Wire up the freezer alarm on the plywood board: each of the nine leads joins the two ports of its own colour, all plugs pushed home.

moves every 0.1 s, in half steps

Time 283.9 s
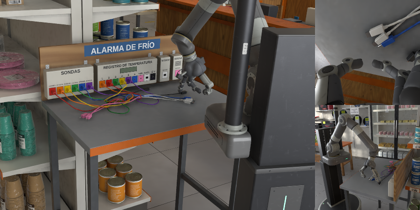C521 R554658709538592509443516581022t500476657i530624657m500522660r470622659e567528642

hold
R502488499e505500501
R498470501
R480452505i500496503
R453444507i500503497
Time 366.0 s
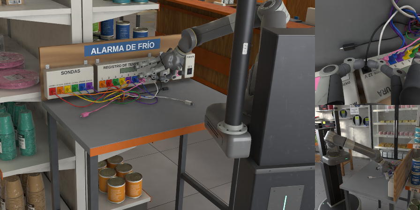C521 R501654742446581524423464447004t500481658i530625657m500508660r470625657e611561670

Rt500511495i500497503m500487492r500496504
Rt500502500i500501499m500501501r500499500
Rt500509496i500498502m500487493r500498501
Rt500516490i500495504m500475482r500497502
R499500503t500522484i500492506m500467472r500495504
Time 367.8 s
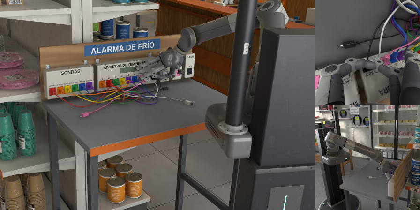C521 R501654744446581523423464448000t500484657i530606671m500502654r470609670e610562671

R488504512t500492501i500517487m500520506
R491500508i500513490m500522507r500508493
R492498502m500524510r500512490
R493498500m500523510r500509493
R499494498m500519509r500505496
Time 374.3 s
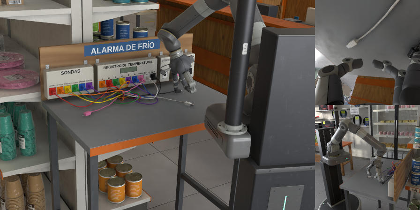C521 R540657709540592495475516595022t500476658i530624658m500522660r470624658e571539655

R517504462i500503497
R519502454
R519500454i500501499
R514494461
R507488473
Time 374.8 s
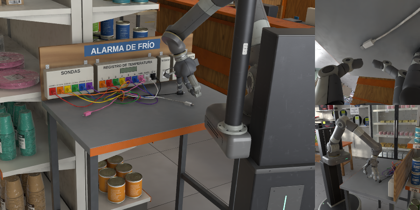C521 R545657698540592495475516595022t500476658i530625657m500522660r470624658e574532650

R496480493501502497500
R483470515502504496500
R469466537507508496500
R456468554513510495500
R448478561515510494500
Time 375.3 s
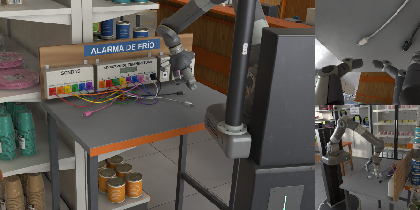C521 R538649704542591498481511598022t500476658i530624658m500522660r470624658e570533649

R445488563516510493500e453542526
R446498565516510493500
R449504563515510491500
R460504550512508493500
R471504533510506497500
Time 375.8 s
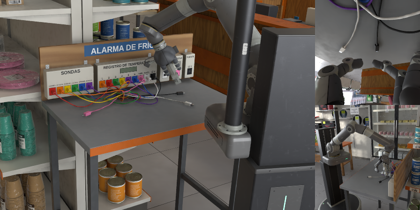C521 R524648721549587505491499600022t500476658i530624658m500522660r470624658e555546655

R487500517506502499500
hold
hold
hold
R505510501500498500500
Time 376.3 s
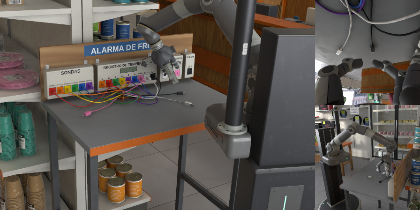C521 R522648723550587507492497600022t500476658i530624658m500522660r470624658e553548656

R512522505500496500500
R517534509500494500500
R521540511500492500500
R521544511500492500500
R516542511500494500500
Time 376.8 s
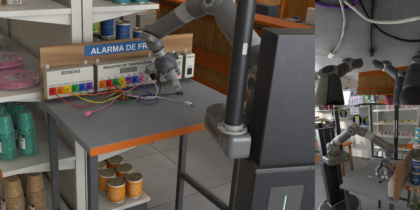C521 R527658725549586509486497599022t500476658i530624658m500522660r470624658e555550658

R507534512500496500500
R500528512
R496524509
R495520508
R496516505e505512509
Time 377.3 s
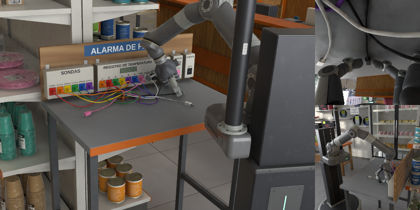C521 R527665728549586510485497599022t500476658i530624657m500522660r470624658e553555661

R498512501
Ri500502498
hold
hold
Rt500505500i500499501m500495500
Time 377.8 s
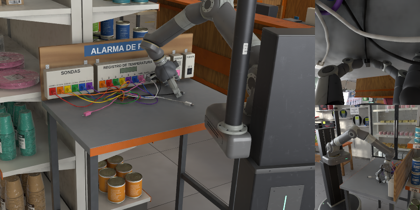C521 R527666728549587512485495599022t500477658i530626656m500522660r470624658e554556662

hold
Rm500495500
Rt500503500m500495500
Rt500498500m500499500
Rt500506496i500497503m500487493r500499501
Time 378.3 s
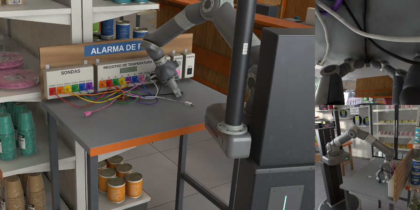C521 R527666728549587512485495599013t500480658i530626656m500516660r470624658e554556662

Rt500515490i500494506m500475483r500495504
Rt500521486i500490508m500468476r500491507
Ri500491508m500470478r500492506
Rt500522486i500493506m500468477r500492506
Ri500493506r500492505
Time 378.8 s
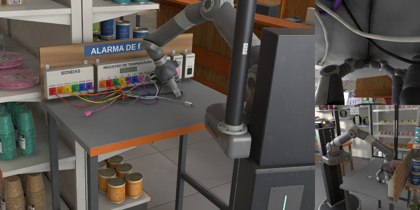C521 R527666729548587513485494599008t500482657i530624658m500514659r470613666e554556662

Ri500489509r500492505
Ri500488510r500492505
Ri500488510r500492505
Rt500521486i500488509r500492505
Ri500505496r500512492
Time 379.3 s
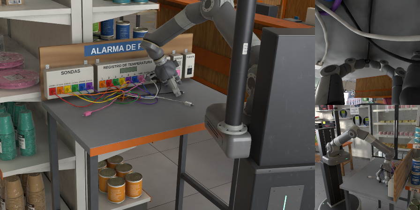C521 R526666729548587513485494599008t500483657i530622660m500514659r470601674e555555662

Ri500505495r500520486
Ri500503497r500520485
Ri500499501r500514489
R500504500i500497502
Ri500496504
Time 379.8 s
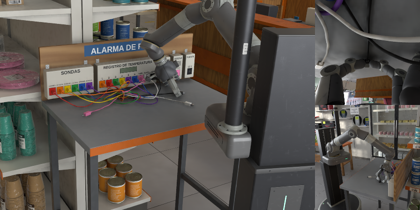C521 R527666729548587512485494599008t500483657i530624657m500514659r470626655e554556662

Ri500494505
hold
hold
hold
R502502496
R505496497496498498500
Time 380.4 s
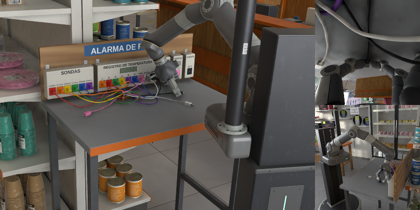C521 R527666729548587512485495599008t500483657i530624657m500514659r470627655e554555662

R514488496496496498500
R521480497497496499500i500495505
R532476502500494500500i500493506
R542474508503490501500i500500501
R552478513503490501500i500505496
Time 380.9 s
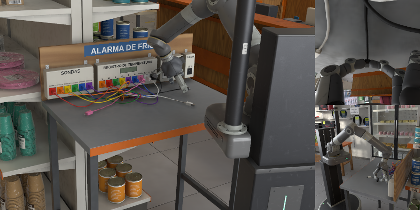C521 R535660729547586517478494597008t500483657i530619662m500514659r470627655e560548659

R555480518502490499500i500507494
R554484521500490500500
R553488522500490500500
R550490521500492500500
R543492518500494500500
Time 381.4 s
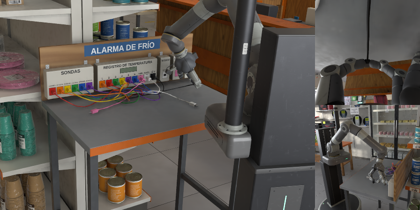C521 R549657735546586521469493595008t500483657i530624657m500514659r470627655e569542658

R530494512500494500500
R521496508500496500500
hold
hold
hold
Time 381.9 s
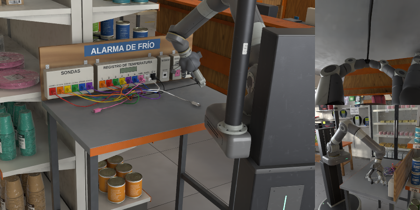C521 R553656737545586522467493594008t500483657i530624657m500514659r470627655e571541657

hold
hold
hold
hold
hold
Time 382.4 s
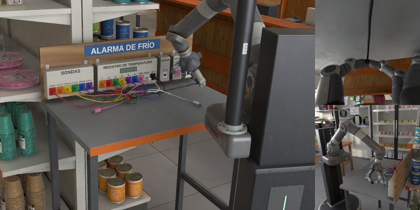C521 R553656737545586522467493594008t500483657i530624657m500514659r470627655e571541657

hold
hold
hold
hold
hold
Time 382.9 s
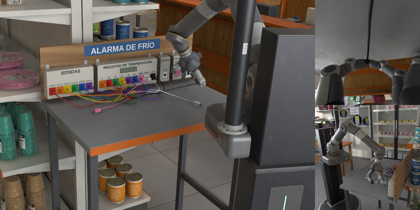C521 R553656737545586522467493594008t500483657i530624657m500514659r470627655e571541657

R507498503500496500500
R512498509500490500500
R521496516500484500500e525492499
R527494521500478500500
R534492526500472500500
